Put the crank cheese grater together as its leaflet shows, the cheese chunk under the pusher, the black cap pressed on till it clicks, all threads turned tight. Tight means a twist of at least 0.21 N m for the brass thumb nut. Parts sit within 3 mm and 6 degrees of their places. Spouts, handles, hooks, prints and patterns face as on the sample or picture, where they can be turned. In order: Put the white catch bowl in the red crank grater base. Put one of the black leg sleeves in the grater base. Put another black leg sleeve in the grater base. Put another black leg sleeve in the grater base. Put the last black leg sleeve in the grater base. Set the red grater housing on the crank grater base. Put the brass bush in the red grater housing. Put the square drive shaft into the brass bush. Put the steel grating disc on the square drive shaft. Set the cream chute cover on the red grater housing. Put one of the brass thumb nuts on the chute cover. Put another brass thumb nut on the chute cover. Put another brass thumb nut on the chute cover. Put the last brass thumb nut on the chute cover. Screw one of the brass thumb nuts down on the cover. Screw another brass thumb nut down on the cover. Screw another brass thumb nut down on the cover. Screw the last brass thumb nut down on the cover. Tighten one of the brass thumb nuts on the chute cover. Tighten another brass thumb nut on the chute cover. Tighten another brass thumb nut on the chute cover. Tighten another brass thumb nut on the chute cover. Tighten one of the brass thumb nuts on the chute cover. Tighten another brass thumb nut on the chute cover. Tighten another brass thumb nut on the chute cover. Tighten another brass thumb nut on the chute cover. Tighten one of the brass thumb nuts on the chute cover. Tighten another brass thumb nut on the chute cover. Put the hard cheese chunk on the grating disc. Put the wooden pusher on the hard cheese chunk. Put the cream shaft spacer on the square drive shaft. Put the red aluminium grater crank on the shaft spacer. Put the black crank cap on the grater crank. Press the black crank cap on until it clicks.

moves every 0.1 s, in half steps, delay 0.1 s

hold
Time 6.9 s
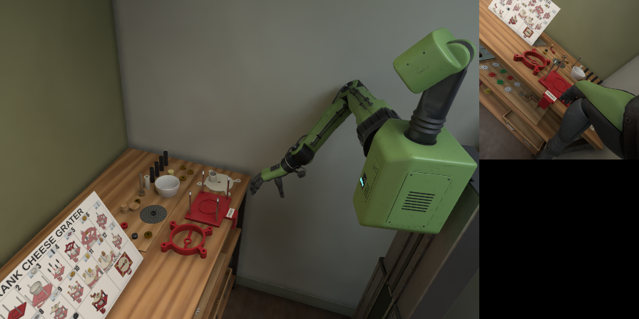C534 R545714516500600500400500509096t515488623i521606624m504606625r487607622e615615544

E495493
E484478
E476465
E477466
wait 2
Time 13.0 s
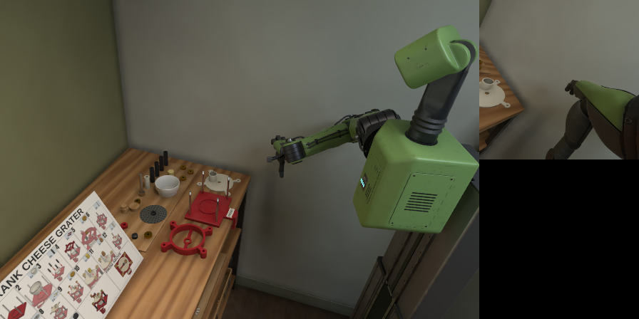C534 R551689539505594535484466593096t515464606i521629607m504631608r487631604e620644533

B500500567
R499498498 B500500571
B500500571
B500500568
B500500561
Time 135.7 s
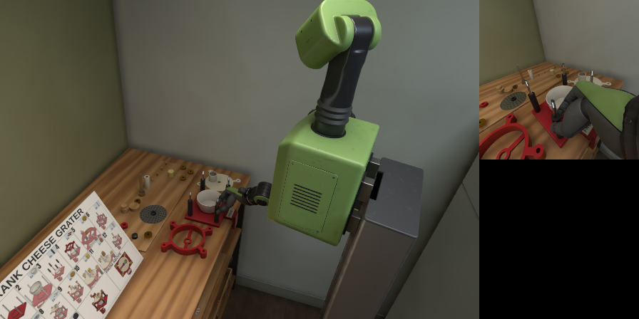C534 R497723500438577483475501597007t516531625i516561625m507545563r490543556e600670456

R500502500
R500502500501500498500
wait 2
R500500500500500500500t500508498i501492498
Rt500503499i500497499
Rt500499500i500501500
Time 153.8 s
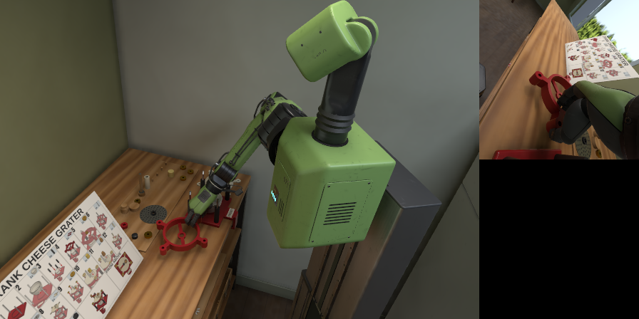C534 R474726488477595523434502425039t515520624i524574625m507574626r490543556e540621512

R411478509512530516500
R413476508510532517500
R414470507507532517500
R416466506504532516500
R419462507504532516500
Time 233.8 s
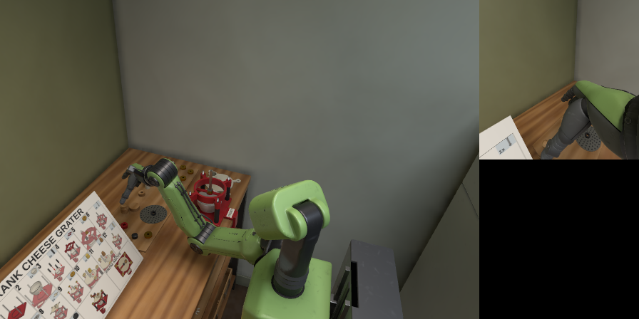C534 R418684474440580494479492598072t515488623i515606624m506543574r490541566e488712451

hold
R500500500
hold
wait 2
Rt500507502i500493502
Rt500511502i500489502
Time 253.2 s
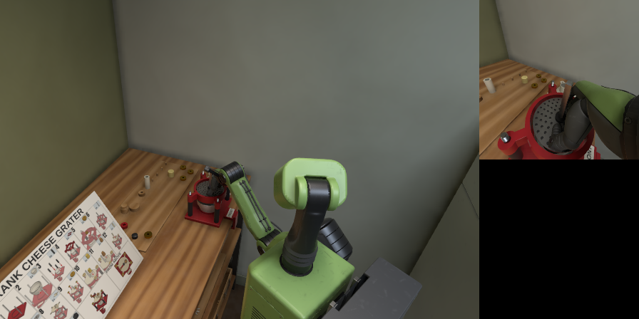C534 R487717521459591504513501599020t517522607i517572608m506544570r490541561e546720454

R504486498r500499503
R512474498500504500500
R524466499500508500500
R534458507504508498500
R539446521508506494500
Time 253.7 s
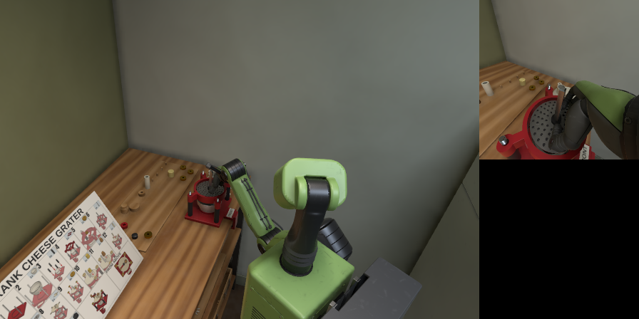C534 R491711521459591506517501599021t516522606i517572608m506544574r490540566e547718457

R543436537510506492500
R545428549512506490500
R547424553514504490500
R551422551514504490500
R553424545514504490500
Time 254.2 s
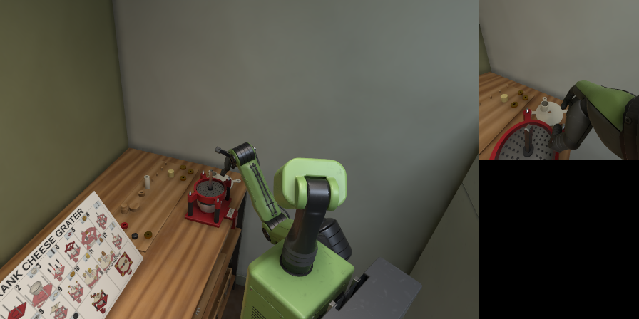C534 R503693532467592518521488597021t516522606i517572608m506544574r490540566e551706468

R555424544512506490500
R559422540512506490500
R561422538512506490500
R563424534512508492500
R565424530510508492500
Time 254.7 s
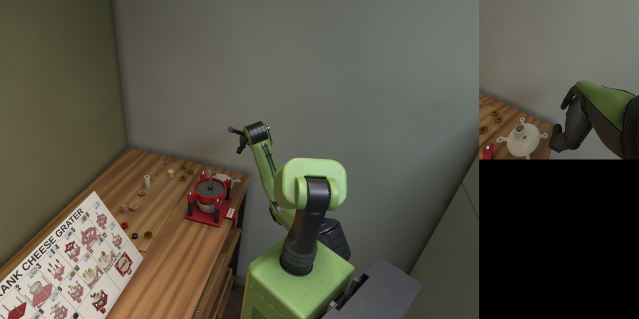C534 R518673544476592530525476594021t516522606i517572608m506544574r490540566e557693477

R567424524510508492500
R569426522510508494500
R574426518508510494500
R576428514508510494500
R578430510508510494500
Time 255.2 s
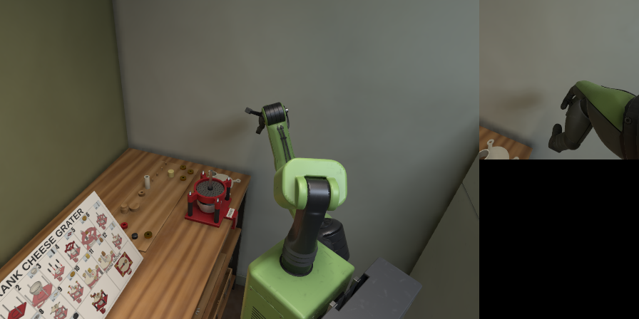C534 R537652550484591539530467589021t516522606i517572608m506544574r490540566e564679483

R578432508506510494500
R580434504506510496500
R582436500506510496500
R586438496504510496500
R588440492504510496500
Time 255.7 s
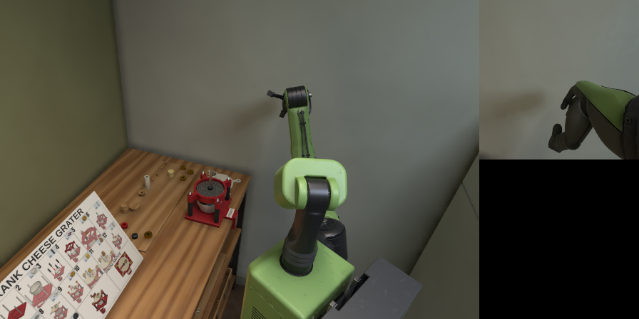C534 R556636552490589545536461585021t516522606i517572608m506544574r490540566e572670485

R588444488504510498500
R588448484504510498500
R589452482502510500500
R591454480502510500500
R587460478502510500500
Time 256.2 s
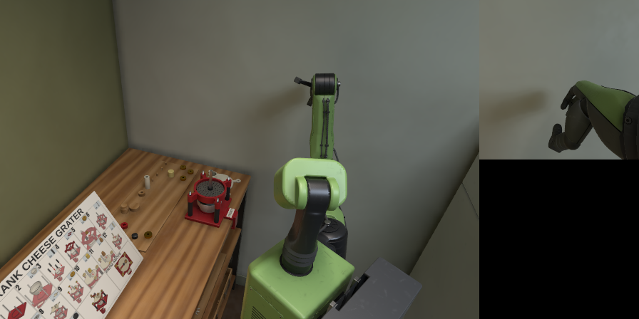C534 R583620549496588548543458580021t516522606i517572608m506544574r490540566e584657484

R577470478502508500500
R561478480502508500500
R544484485
R526490491500502500500
hold
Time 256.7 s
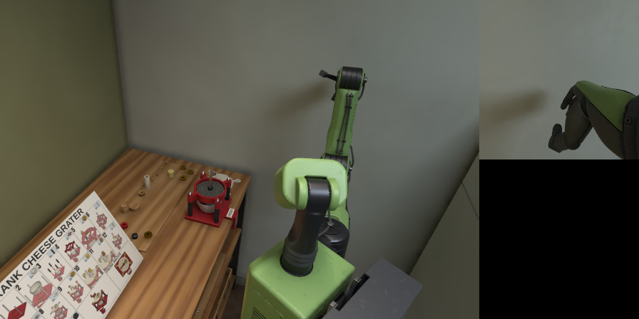C534 R600613544499587549548457576021t516522606i517572608m506544574r490540566e591652482

R502500498
hold
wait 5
Rt500499501i500501502m500500501
Rt501494509i500508510m499501512
Rt502483516i501520516m498509532
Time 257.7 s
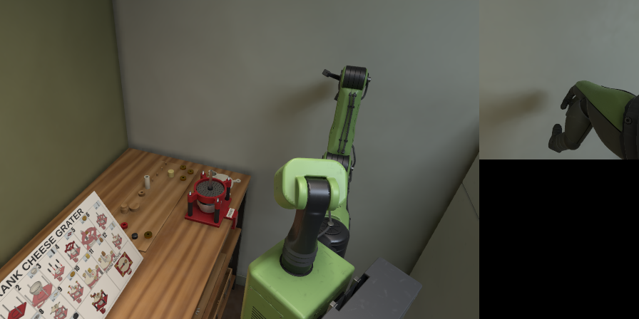C534 R601613544499587549549458576024t517521609i516575612m506543577r490540566e591652482

Rt500473515i505528513m499538546
Rt500473507i507522505m501559536
Rt498484501i506511500m502544518
Rt498493499i503504499m502525501
Rt498497500m500511500
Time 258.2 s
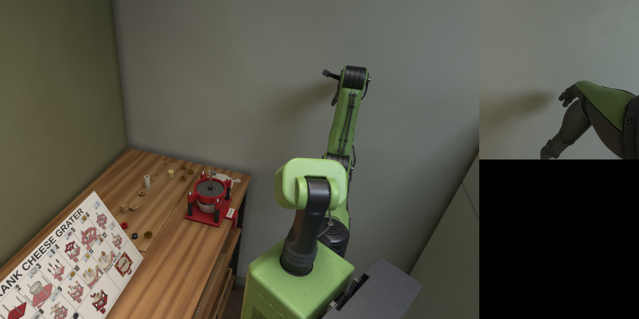C534 R601613544499587549549458576096t516490623i523605624m506599626r490540566e591652482

hold
hold
Rm500501500
B500500501
B500500507
B500500516
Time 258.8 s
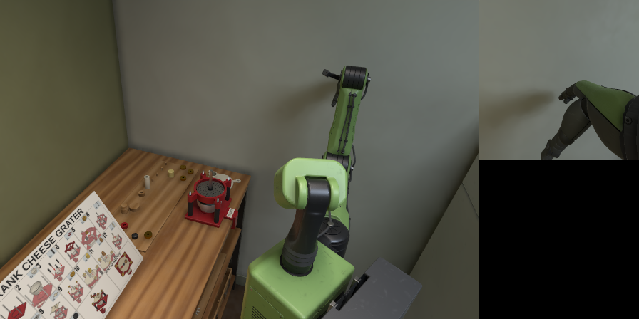C534 R600613544499587549548458577096t515488623i524606624m506606626r490540566e590652482

B500500526
R494500500 B500500534
B500500542
B500500549
R498500500 B500500556
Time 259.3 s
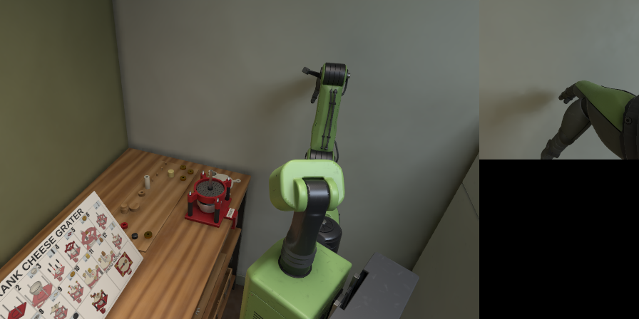C534 R578613549493587549539458582096t515488623i524606624m506606626r490540566e578652486

B500500563
R496500499 B500500569
B500500573
B500500576
B500500579
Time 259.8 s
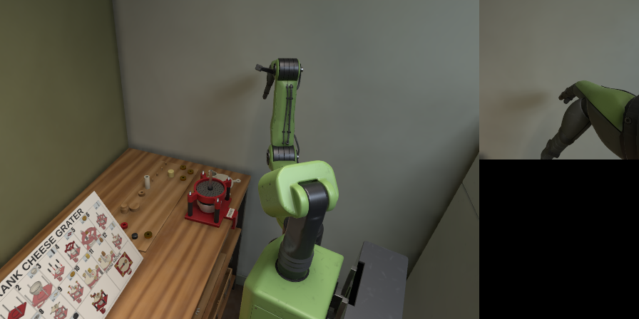C534 R530613550481587545518458589096t515488623i524606624m506606626r490540566e547652489

B500500582
B500500584
B500500584
B500500583
R500500497 B500500581
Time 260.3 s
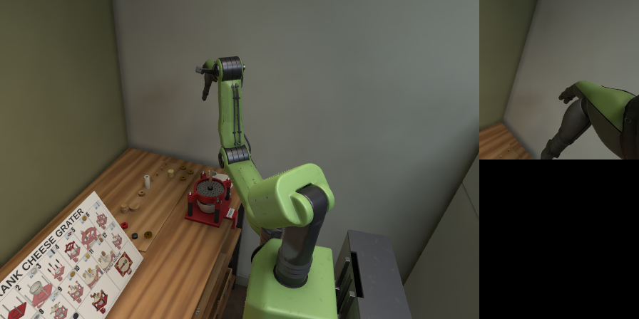C534 R467613533467587537487458590096t515488623i524606624m506606626r490540566e500652480

B500500579
B500500575
R500498500 B500500571
B500500565
R503498500 B500500559
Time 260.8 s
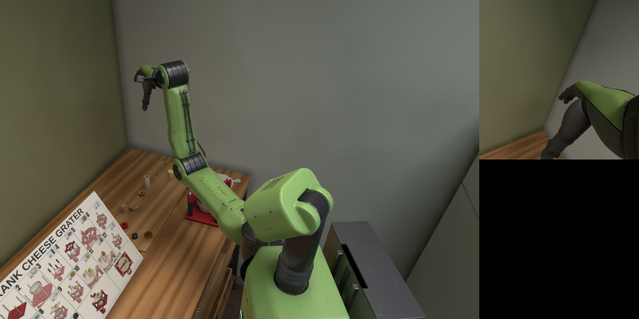C534 R422613505459587526463457583096t515488623i524606624m506606626r490540566e469652463

B500500552
B500500545
R503498501 B500500537
B500500528
B500500519
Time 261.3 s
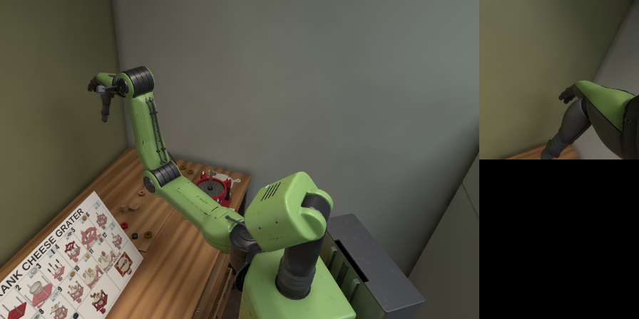C534 R401613483455587520451457576096t515488623i524606624m506606626r490540566e454652449

R503500501 B500500511
R503500503
hold
hold
hold
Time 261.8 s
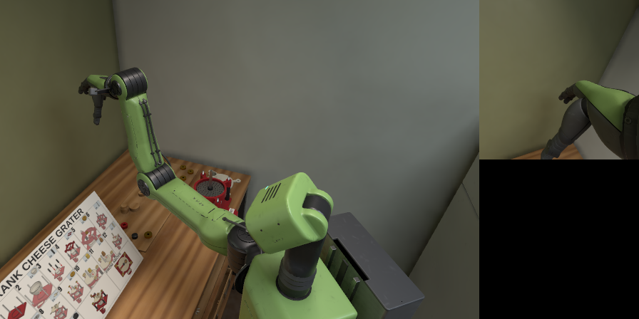C534 R399613481455587519449458575096t515488623i524606624m506606626r490540566e452652448

hold
R500500500500500500500
hold
R502504499
R501514497e500516500
R499528498e500530500
R500542500e500540500
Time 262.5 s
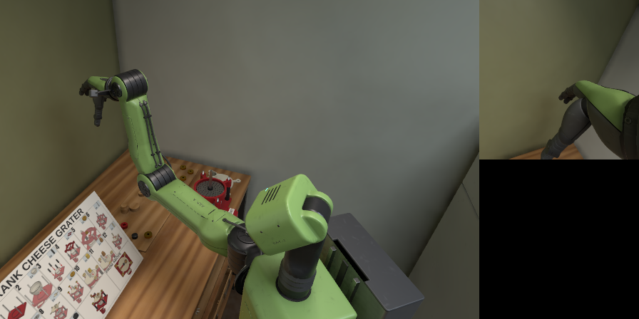C534 R400616481455587519449458575096t515488623i524606624m506606626r490540566e452655448

R501552502e501548502
R503556501e501552504
R502554499e501550502
R502550499e501548502
R500548500e500546500
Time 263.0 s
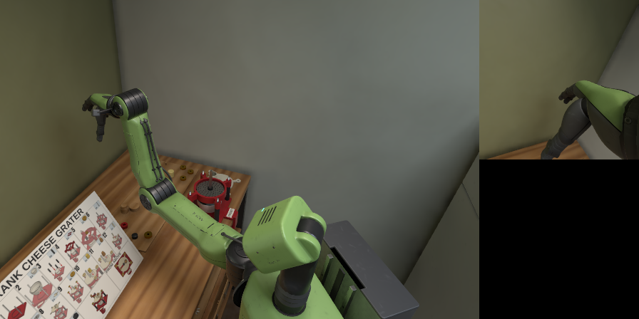C534 R399629481456588519450458576096t515488623i524606624m506606626r490540566e452666448

R500548500e500546500
R502546499e500544500
R502546499e500546500
R502546499e500546500
R502548499e500546500
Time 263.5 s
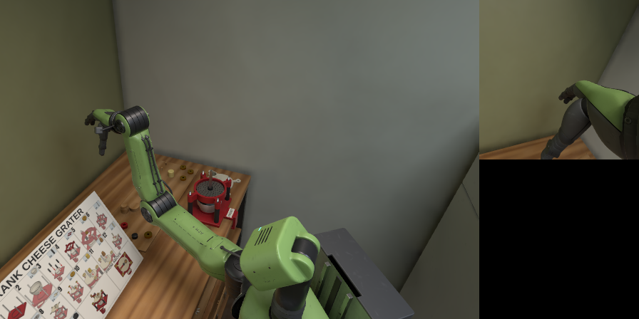C534 R399642481456588519450458576096t515488623i524606624m506606626r490540566e452681448

R502548499e500546500
R500546500e500544500
R500538500e499540498
R502526499e499530498
R502512499
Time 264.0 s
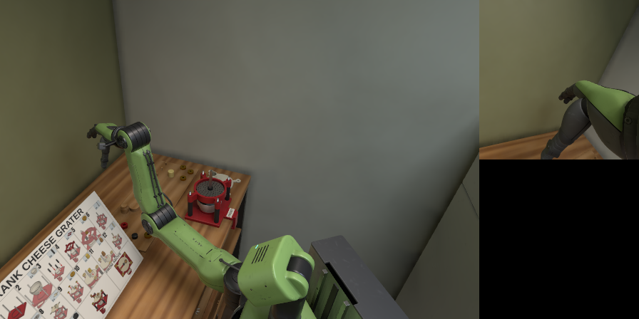C534 R399653481455587519449458575096t515488623i524606624m506606626r490540566e452692448

hold
hold
hold
hold
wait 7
R507498517500502500500t500512501i500487501m500492499
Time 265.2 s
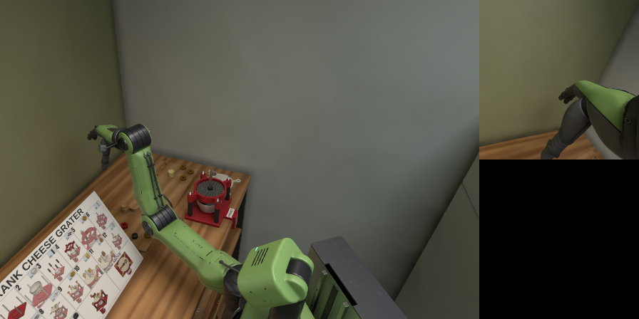C534 R399653481455587519449458575096t515488623i524606624m506606626r490540566e452692448

R514496535498504501500t500516501i500484501m500488499
R524496555498508501500t500514501i500486501m500488500
R530498568498510501500t500512500i500488500m500487501
R539500581496512501500t500506500i500494500m500487500
R547502591496512500500t500506500i500496500m500490500
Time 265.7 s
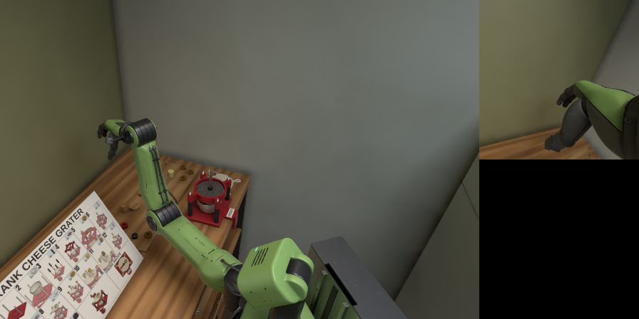C534 R405652494456588520454459579065t515507625i524585625m506589626r490540566e458689453

R551506594496512500500t500504500i500498500
R555510592494512502500t500505500i500497500m500499500r500500499
R556516590494512500500t500501500i500498500r500501500
R559522588494512500500t500505500i500497500m500496500r500500499
R562524585494512500500t500499500i501500500m500499500r500500501
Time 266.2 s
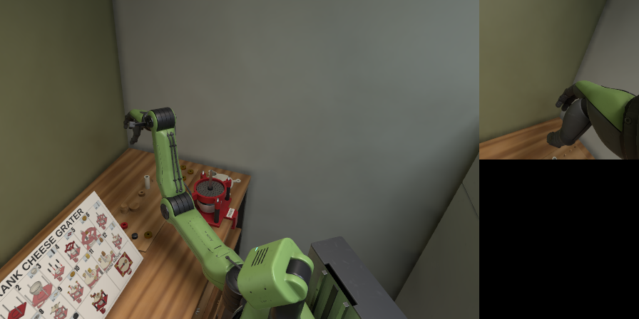C534 R419656519458589519463464586054t515512625i523582625m506582625r490540566e468687462

R563528582494512500500i500501500
R564534578494512500500i500501500
R565538575494512500500
R568542572492512501500
R569546569492510501500
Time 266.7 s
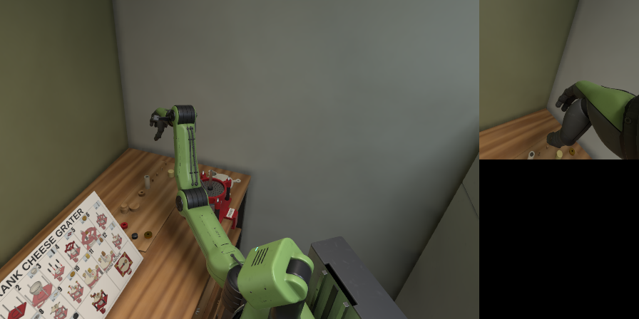C534 R436665540460590517473470592055t515512624i524582625m506581625r490540567e479687468

R569550565492510501500
R570554560492510501500
R570560556490510502500
R570564551490510502500
R569568548489510500500
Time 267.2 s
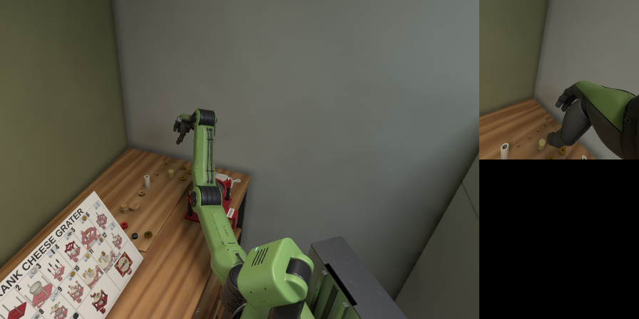C534 R455680556460591512482479596055t515512624i524582625m506581625r490540567e490689473

R567570544489508500500
R568574540490508502500
R568576535490508502500
R566580529489508500500
R562582525489508500500
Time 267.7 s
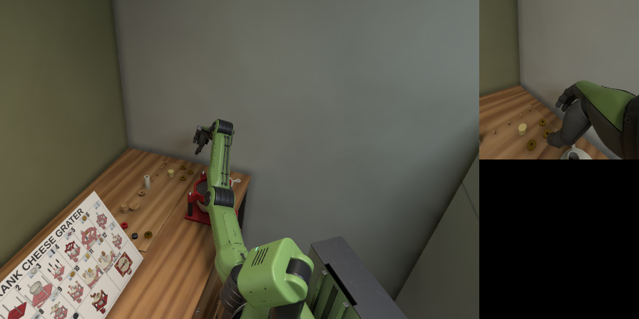C534 R473700567459591506489489599055t515512624i524582625m506581625r490540567e501694476

R560586521488506503500
R558586515488506503500
R549578510490504502500
R536568505492502501500
R520554503496498500500
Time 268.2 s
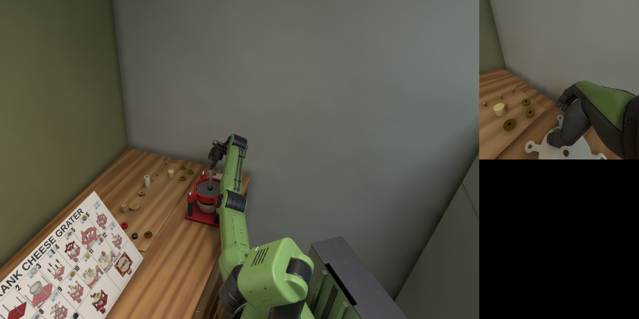C534 R488722571458591499494499600055t515512624i524582625m506581625r490540567e510699477

R507540501
R502522499500498500500
hold
hold
hold
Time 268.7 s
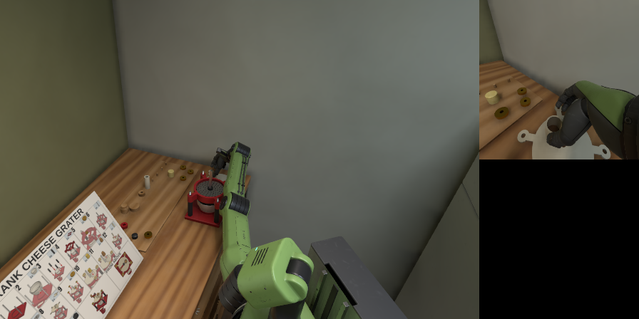C534 R490729571458591496492500600055t515512624i524582625m506581625r490540567e512701477

hold
R497508497500496500500
R495518493500492500500
R496526495500492500500
R499526498500494500500
R500522500
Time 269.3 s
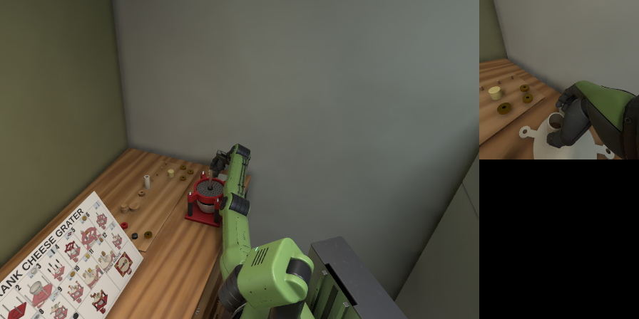C534 R489733571458591494487500599055t515512624i524582625m506581625r490540567e512702477

R500516500
hold
hold
hold
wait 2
R499498498
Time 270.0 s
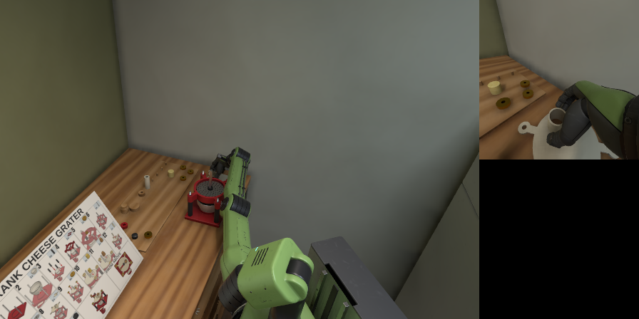C534 R489736571458591494487501599055t515512624i524582625m506581625r490540567e512702477

R497498499
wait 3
Rt500505500i500495500m500495500
hold
Rt500505500i500495500m500495500
Rt500504500i500495500m500495500
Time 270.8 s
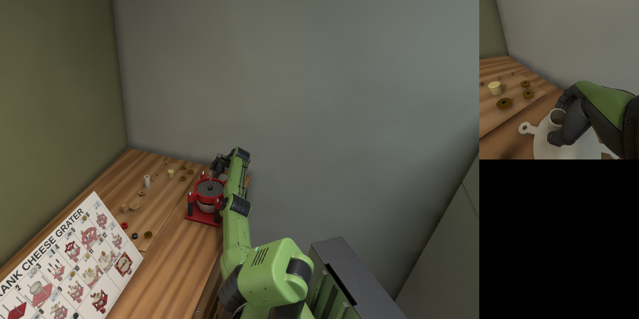C534 R489736571458591494487500599046t515516625i524577625m506577625r490540567e512702477

Rt500504500i500495500m500495500
Rt500504500i500495500m500495500
Rt500504500i500495500m500495500
Rt500504500i500495500m500495500
Rt499500500i500495500m501500500
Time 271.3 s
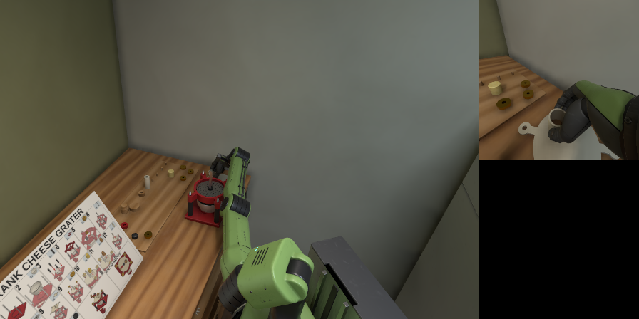C534 R489736571458591494487500599036t515520625i524571625m506571625r490540567e512702477

Rt500505499i500498499m500498499r500500499
Rt501514497i499495499m500494498r500500497
Rt502521495i499493498m500491497
Rt501516497m500493498r500500497
Rt501516497i499492498m500492498r500500497
Rm500491497r500500497
Rt501517496r500500497
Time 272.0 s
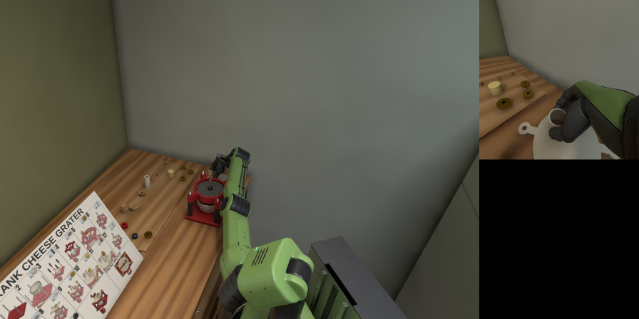C534 R489736571458591494487500599032t515522624i524569625m506570625r490540561e512702477

Rr500500497
Ri499491498m499491497
Rt501518496r500501497
hold
R502494499t502519495m500490497
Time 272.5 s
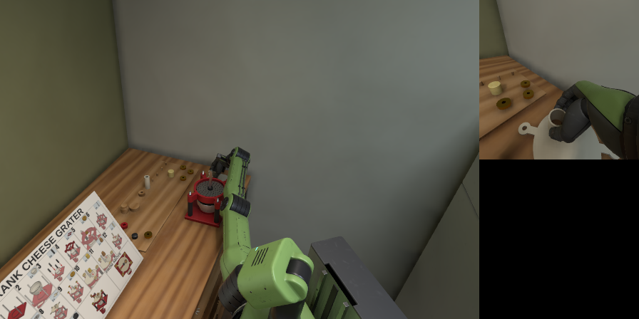C534 R489736571458591494487500599032t515522624i524568625m506570625r490541557e512702477

R502488499r500501499
R499480498t502520495i498490498r500502499
R499470498500502500500
R497454499500506500500
R493438499500508500500t502522494i499489497m500489496
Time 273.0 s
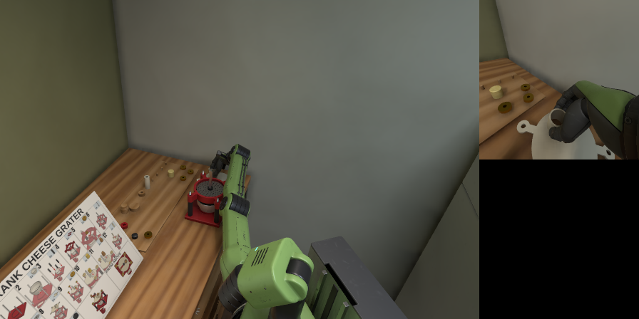C534 R489730571458591495489500599032t515522624i524569626m506570625r490543556e511701477

R483422494503508501500
R470410489503506501500
R456404483505504502500
R450404477505504502500
R448408472503504503500
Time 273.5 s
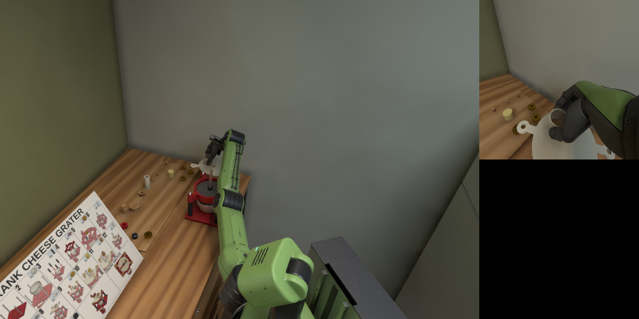C534 R480706568456590501495497600031t515522624i524568625m507569625r490543556e504695477

R445410464503504503500
R443414460504502505500
R439418456504502505500
R437424452503502503500
R437428446503502503500
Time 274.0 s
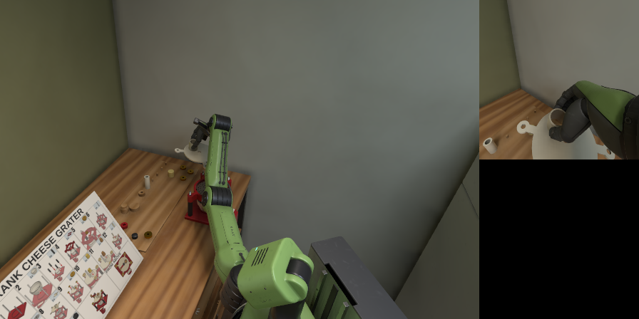C534 R464684557454589505498493600031t515522624i524568625m507569625r490543556e494690474

R437432439503500503500
R435438436502500506500
R436444431
R436450427501500504500
R435454425501500504500
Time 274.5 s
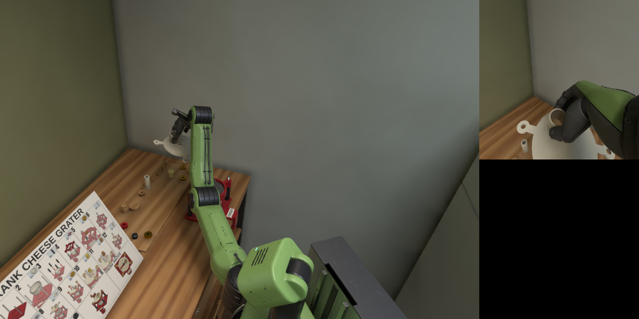C534 R448669542451587508499491600031t515522624i524568625m507569625r490543556e485688471

R436460422502500506500
R441468423500500504500
R449476428500498504500
R462484442t503522494
R472490457499500503500
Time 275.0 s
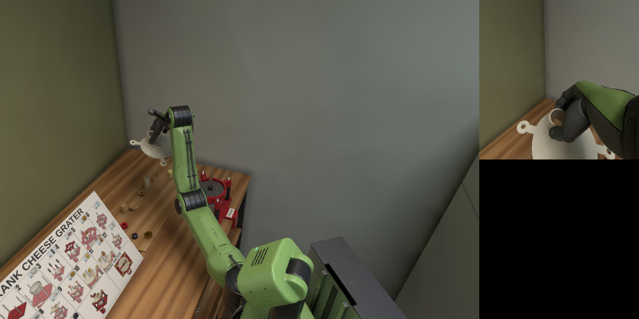C534 R432660522448585508499489599031t515522624i524568625m507569625r490543556e475688466

R482494473
hold
hold
hold
R502500499
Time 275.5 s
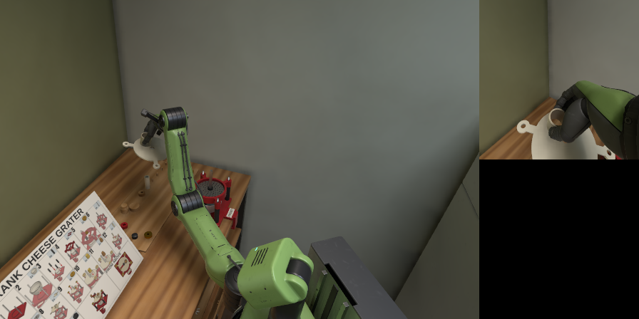C534 R429659518447584508499490599031t516522624i524568625m507569625r490543556e472689465

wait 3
R502498499
R502492499
R501484497
R499478498e500480500
R499472498e500474500
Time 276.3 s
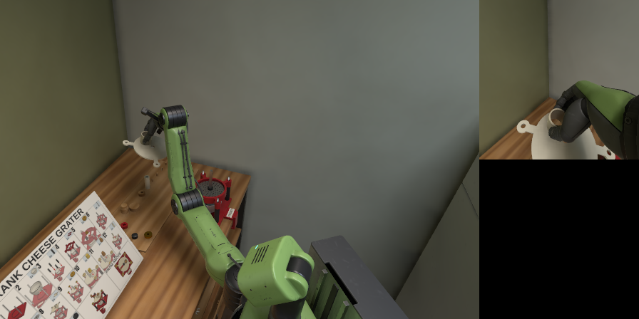C534 R429657518447584508499490599031t516522624i524568625m507569625r490543556e472686465

R500464500e500466500
R502458499e500458500
R502452499e500456500
R502446499e499454498
R500440500e499454498
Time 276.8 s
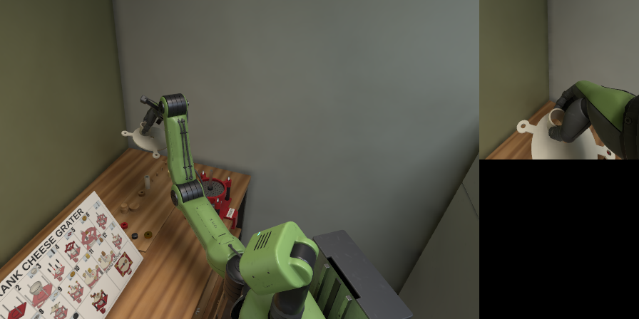C534 R429645518447584508499490599031t516522624i524568625m507569625r490543556e472675465

R499442498e497454499
R499446498e499454498
R500450500e500454500
R498448501e500454500
R498450501e500454500
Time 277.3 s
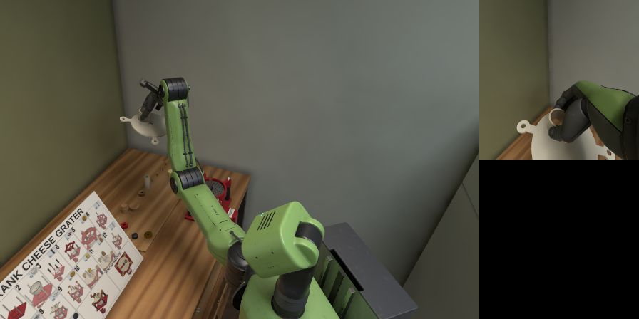C534 R429632518446584509499489599031t516522624i524568625m507569625r490543556e472662464

R500450500e500454500
R500450500e500454500
R500448500e500454500
R500448500e500454500
R500448500e500454500
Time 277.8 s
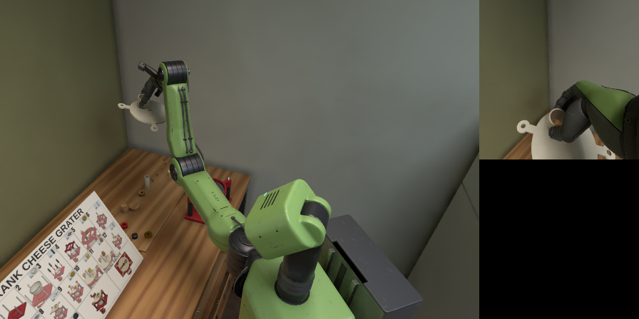C534 R429619518446584509499489599031t516522624i524568625m507569625r490543556e472650464

R500448500e500454500
R500448500e500454500
R500450500e500454500
R500450500e500454500
R499450498e500456500
